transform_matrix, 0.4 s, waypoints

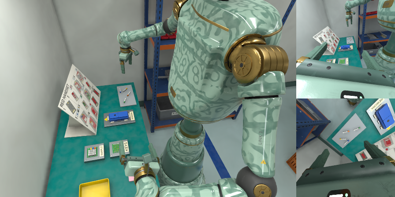R 275 -504 1056, 0 -1 -100, 54 84 -1, 110. L 345 179 1139, -1 -99 -16, -93 7 -36, 110. Base. Camera 411 575 1748, -19 -71 -67, -97 25 2
right matrix: -0.844 0.536 -0.004 0.275 0.536 0.844 -0.008 -0.504 -0.001 -0.009 -1.000 1.056; gripper: 0.110
left matrix: -0.368 -0.930 -0.007 0.345 -0.146 0.065 -0.987 0.179 0.918 -0.362 -0.160 1.139; gripper: 0.110
base: 0.000 0.000 0.000

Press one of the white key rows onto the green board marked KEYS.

right matrix: -0.844 0.536 -0.004 0.275 0.536 0.844 -0.007 -0.505 0.000 -0.008 -1.000 0.949
left matrix: -0.368 -0.930 -0.008 0.344 -0.146 0.066 -0.987 0.178 0.919 -0.362 -0.160 1.032
